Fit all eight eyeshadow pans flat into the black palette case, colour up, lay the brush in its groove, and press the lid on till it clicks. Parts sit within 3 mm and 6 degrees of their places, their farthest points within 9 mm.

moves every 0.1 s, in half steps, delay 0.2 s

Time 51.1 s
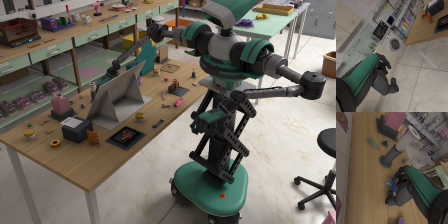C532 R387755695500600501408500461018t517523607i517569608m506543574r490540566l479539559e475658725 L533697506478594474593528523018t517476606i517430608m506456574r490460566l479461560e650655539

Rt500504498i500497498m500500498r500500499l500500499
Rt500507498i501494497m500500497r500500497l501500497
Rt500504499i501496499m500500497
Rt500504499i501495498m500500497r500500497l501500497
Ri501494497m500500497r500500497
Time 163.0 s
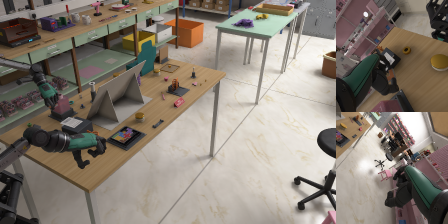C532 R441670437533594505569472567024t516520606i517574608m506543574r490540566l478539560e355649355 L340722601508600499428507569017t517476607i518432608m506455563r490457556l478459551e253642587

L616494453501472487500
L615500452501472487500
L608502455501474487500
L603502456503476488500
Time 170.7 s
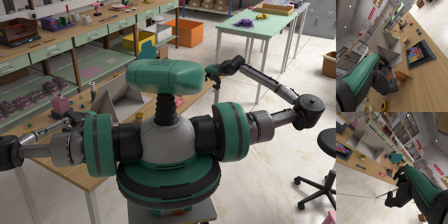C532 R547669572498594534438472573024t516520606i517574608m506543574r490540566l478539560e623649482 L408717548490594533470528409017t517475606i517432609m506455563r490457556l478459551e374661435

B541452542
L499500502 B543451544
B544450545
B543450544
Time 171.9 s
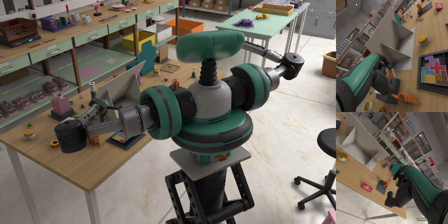C532 R538670643487594530417473549024t516520606i517574608m506543574r490540566l478539560e639649580 L414717574480594527501527404017t517475606i517432609m506455563r490457556l478459551e418661454

B503492505
B507482511
Lt499494498i501510496 B512471519
B517461524
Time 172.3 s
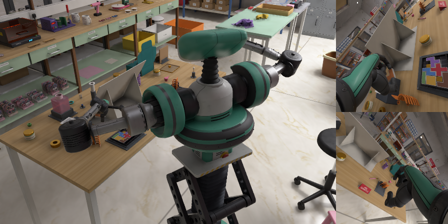C532 R536669645486594531416472547024t516520606i517574608m506543574r490540566l478539560e639649587 L414717574479594527504528404017t517475606i517432609m506455563r490457556l478459551e421661456

B520453529
B523447534
B525443538
B527440540
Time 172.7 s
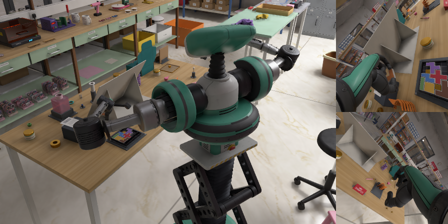C532 R536670659484594530413472541024t516520606i517574608m506543574r490540566l478539560e643649607 L420717579477594525510528404017t516476607i517432609m506455563r490457556l478459551e434661461

B527438541
B527438541
B527440539
B525443537
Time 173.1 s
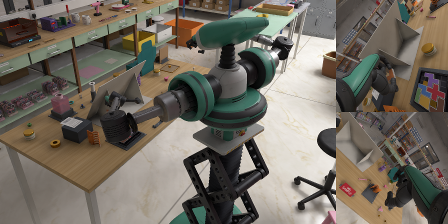C532 R534669680481594528409472531024t516520606i517574608m506543574r490540566l478539560e645649641 L427717587475594522521528406017t516476607i517432609m506455563r490457556l478459551e455661472

B522448533
B519456529
B516464524
B511473518
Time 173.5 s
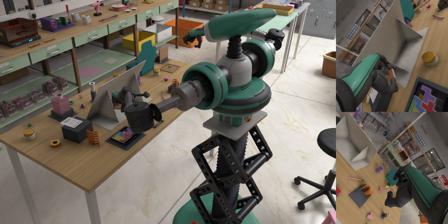C532 R529670701478594525406472521024t516520606i517574608m506543574r490540566l478539560e644649674 L433717597472594519531528409017t516476607i517432609m506455563r490457556l478459551e474661485

B507483511
B503492505
B501494504
B500488507
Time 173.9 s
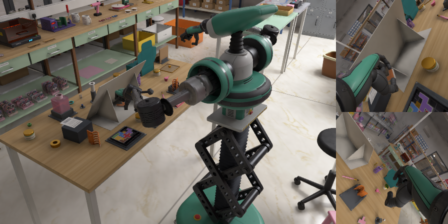C532 R526670711476594523405472515024t516520606i517574608m506543574r490540566l478539560e642649690 L436717602471594517536527411017t516476607i517432609m506455563r490457556l478459551e483661492

B502479513
B503469519
B504461523
B505454527
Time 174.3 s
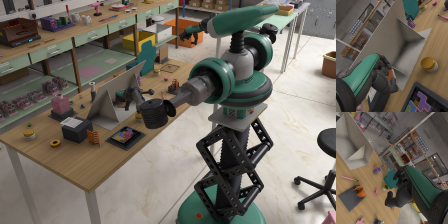C532 R525669712476594524405473513024t516520606i517574608m506543574r490540566l478539560e643649695 L437717601471594518538528412017t516476607i517432609m506455563r490457556l478459551e488661494

B506448531
B506444535
B507441537
B507439538
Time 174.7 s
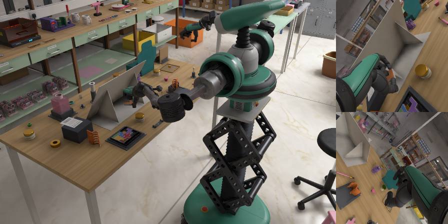C532 R525670725474594521404472506024t516520606i517574608m506543574r490540566l478539560e643649716 L446717607470594515545528415017t516476607i517432609m506455563r490457556l478459551e504661504

B507438538
B507439538
B507440537
B507444535
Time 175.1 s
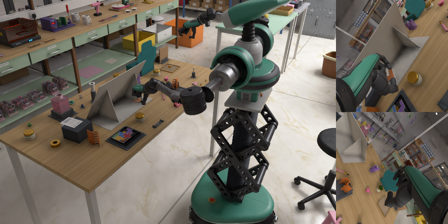C532 R522670740472594518404472495024t516520606i517574608m506543574r490540566l478539560e641649745 L457717615468594511554528421017t516476607i517432609m506455563r490457556l478459551e526661518

B506449532
B505455528
B504461524
B503469519
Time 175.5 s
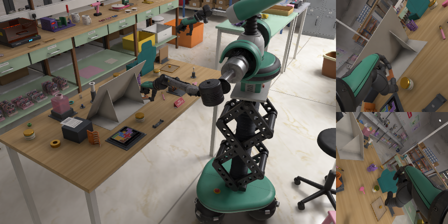C532 R518670755470594515405472485024t516520606i517574608m506543574r490540566l478539560e635649771 L467717623467594508562528427017t516476607i517432609m506455563r490457556l478459551e545661534

B502478514
B501487508
hold
hold
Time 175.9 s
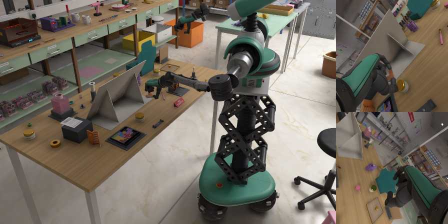C532 R515670763469594513406472479024t516520606i517574608m506543574r490540566l478539560e631649786 L472717628467594506566528431017t516476607i517432609m506455563r490457556l478459551e555661543

hold
hold
hold
L498494496
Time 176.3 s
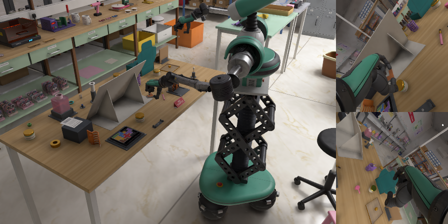C532 R515670762469594513406472479024t516520606i517574608m506543574r490540566l478539560e631649787 L472717628467594506567528431017t516476607i517432609m506455563r490457556l478459551e556661544

L492492486499498497500
L480494463499494495500
L469500442497490494500
L457510419498488496500
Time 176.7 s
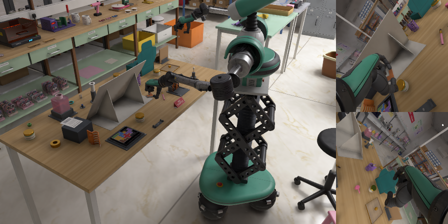C532 R515670763469594513406472479024t516520606i517574608m506543574r490540566l478539560e631649787 L471716627467594505567527431017t516476607i517432609m506455563r490457556l478459551e557660544

L450524403498486499500
L446544394498484496500
L445564396497484489500
L449578409499486478500
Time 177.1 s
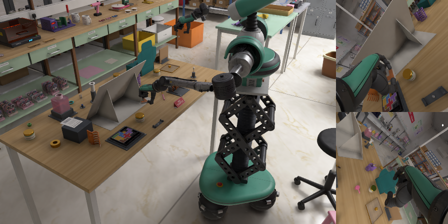C532 R515670763469594513406472479024t516520606i517574608m506543574r490540566l478539560e631649787 L463719611470595501574524437017t516476607i517432609m506455563r490457556l478459551e558658543

L455580427500488468500
L470574452501492466500
L484562476502496473500
L493544491501498482500t501494497
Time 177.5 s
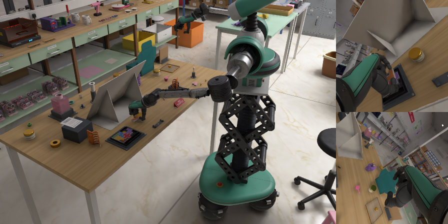C532 R515670763469594513406472479024t516520606i517574608m506543574r490540566l478539560e631649787 L453734591485599498583511445017t516476607i517432609m506455563r490457556l478459551e553664547

L499528497
L500514500
L502506501500500500500
L500502500
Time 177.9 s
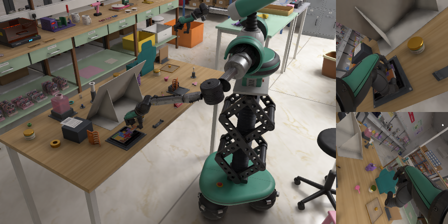C532 R515670763469594513406472479024t516520606i517574608m506543574r490540566l478539560e631649787 L451745588500600500585500447017t517476607i517432609m506455563r490457556l478459551e547670552

hold
hold
hold
hold
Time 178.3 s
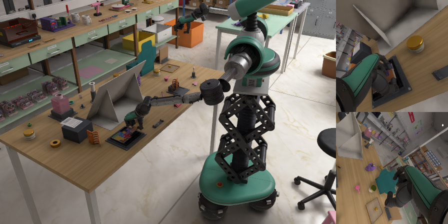C532 R515670763469594513406472479024t516520606i517574608m506543574r490540566l478539560e631649787 L451746588500600500585500447017t517476607i517432609m506455563r490457556l478459551e547671553

L501498498
hold
L501498498
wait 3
L498502499
L497506498505500499500
L496508495507500500500
L498510496506500501500
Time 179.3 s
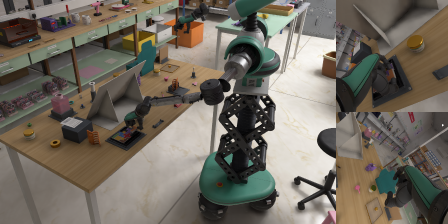C532 R515670763469594513406472479024t516520606i517574608m506543574r490540566l478539560e631649787 L451746588500600500585500447017t517476607i517432609m506455563r490457556l478459551e547671553

L498510499504500500500
L500512500
L500512500
L500510500
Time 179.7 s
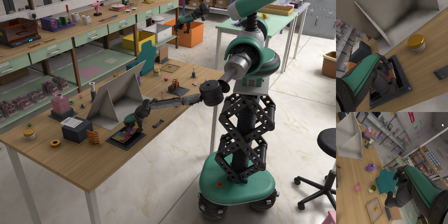C532 R515670763469594513406472479024t516520606i517574608m506543574r490540566l478539560e631649787 L451748587500600505585502447017t517476607i517432609m506455563r490457556l478459551e547672553

L500510500
L500510500
L500500500
L501498498
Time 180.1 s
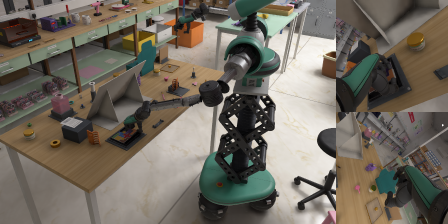C532 R515670763469594513406472479024t516520606i517574608m506543574r490540566l478539560e631649787 L450750587500600505585503447017t517476606i517432608m506455563r490457556l478459551e546674554

hold
hold
hold
hold
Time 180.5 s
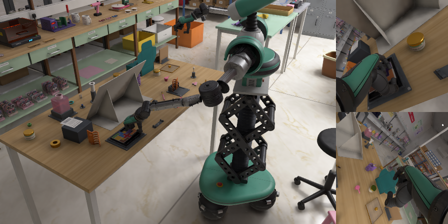C532 R515670763469594513406472479024t516520606i517574608m506543574r490540566l478539560e631649787 L450750587500600505585502447017t517476607i517432609m506455563r490457556l478459551e546674554

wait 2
L498498499
hold
L498500499t499494498i502510496
L499502502
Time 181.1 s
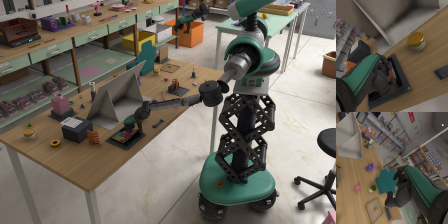C532 R515670763469594513406472479024t516520606i517574608m506543574r490540566l478539560e631649787 L450750587500600505585502447017t517476607i517432609m506455563r490457556l478459551e546674554

L499504502
L500506500
L500508500
L500508500
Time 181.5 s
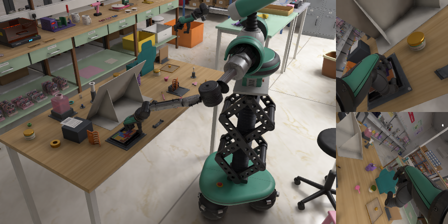C532 R515670763469594513406472479024t516520606i517574608m506543574r490540566l478539560e631649787 L450751587500600505585502447017t516476607i517432609m506455563r490457556l478459551e546674555

hold
L500500500
hold
hold
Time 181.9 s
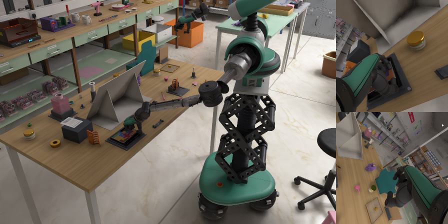C532 R515670763469594513406472479024t516520606i517574608m506543574r490540566l478539560e631649787 L450751587500600505585502447017t516476607i518432609m506455563r490457556l478459551e546675555

hold
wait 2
Li501508497
Lt500498499i500503499
Lt500501500i500499500
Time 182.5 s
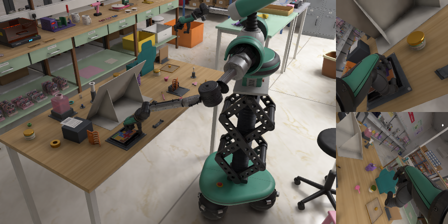C532 R515670763469594513406472479024t516520606i517574608m506543574r490540566l478539560e631649787 L450751587500600505585502447017t516476607i518432609m506455563r490457556l478459551e546674555

hold
Lt500503500i500498500
Lt500503500i500497500
Lt499505501i499494500m500500501
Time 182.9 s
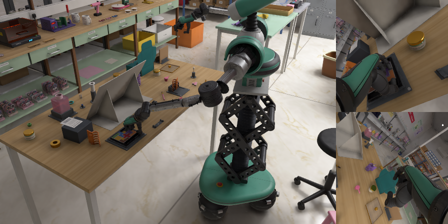C532 R515670763469594513406472479024t516520606i517574608m506543574r490540566l478539560e631649787 L450751587500600505585502447018t516476607i517432608m506455563r490457556l478459551e546674555

Lt500505500i499493499m500501505r500503503l500501504
Lm500502507r500502506l500501503
Lt501501499i500499499m500501507l501503504
Lt500498500i500501500m500500506r500500503l501502503
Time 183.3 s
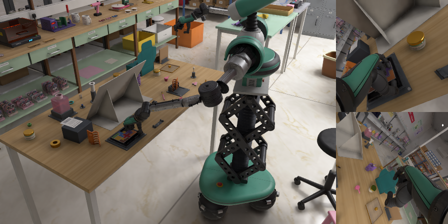C532 R515670763469594513406472479024t516520606i517574608m506543574r490540566l478539560e631649787 L450751587500600505585502447026t516482607i517425608m506456566r490459558l478459553e546674555

L502498501t501498500i500502500r500500502l501501503
L502496501t500498500r500500502
L501488498t500499500m500500501r500500502l500500502
L500476500500502500500r500500502
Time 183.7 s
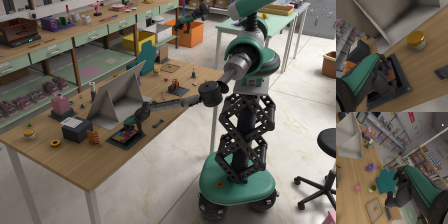C532 R515670763469594513406472479024t516520606i517574608m506543574r490540566l478539560e631649787 L450751587500600505585502447025t517481607i517426607m506457573r490460563l479461557e546674555

L507454511500504504500r500500502
L515430525498506511500i500501500l500499501
L532416549495510520500t500496500i500505500
L548414572494516526500
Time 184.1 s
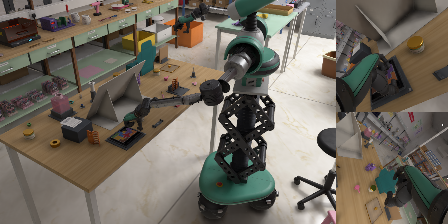C532 R514670763469594513406473479024t516520606i517574608m506543574r490540566l478539560e631649787 L451744588498600504583504445024t516480607i517426607m506457574r490460565l479461559e547672553

L560428591494522529500t500499500i500501500
L565446601496526530500t500497499i500502499m500500499r500500499l501500499
L569470608496526526500t501499500i500501500m500500501r500500501l501500500
L568488610499526518500i500502500m500500501r499500500
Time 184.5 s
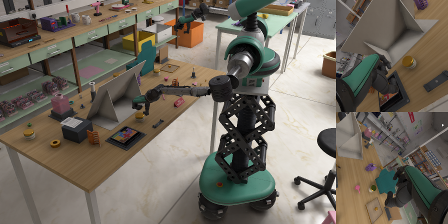C532 R515670763469594513406472479024t516520606i517574608m506543574r490540566l478539560e631649787 L460727604478598501574517435019t516477606i517430607m506457574r490460566l478461560e555662545

L566498609501526510500r500500501
L564500608501528503500t500499500i500501500
L563500605501528498500
L563500605501526498500i500500501
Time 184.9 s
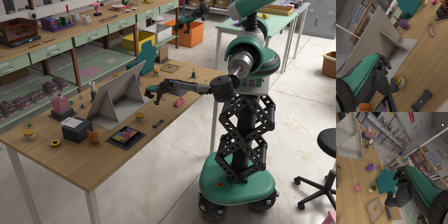C532 R515670763469594513406472479024t516520606i517574608m506543574r490540566l478539560e631649787 L474725627467594505557524422016t517476607i517432607m506457574r490460566l479461560e557662544

L565500606503526499500e467528529
L565500606504528498500e464530534
L563498605503528499500
L563500605501526498500
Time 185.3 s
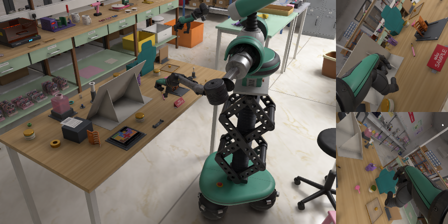C532 R515670763469594513406472479024t516520606i517574608m506543574r490540566l478539560e631649787 L488725650470595512541525412015t517474606i517432608m506457574r490460566l479461560e551668549

L562498607501526498500
L562498607503528499500
L563498605503528499500
L563498605503526499500
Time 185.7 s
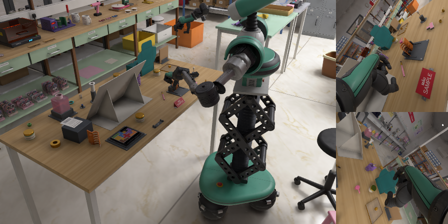C532 R515670763469594513406472479024t516520606i517574608m506543574r490540566l478539560e631649787 L501725673474595519523525406015t517474606i517432608m506457574r490460566l479461560e543677559

L563498605503526499500e462530580
L563500605503526499500e465524586
L561500606501526498500
L562502607499526497500
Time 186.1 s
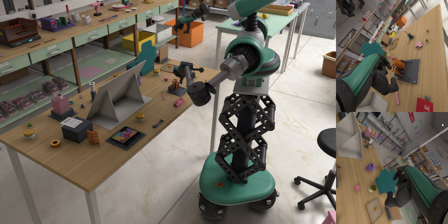C532 R515670763469594513406473479024t516520606i517574608m506543574r490540566l478539560e631649787 L515725696478595525504526404015t517474606i517432608m506457574r490460566l479461560e535685575

L562516607492528490500
L560532607483528481500
L552552600476526474500
L545570589470522473500
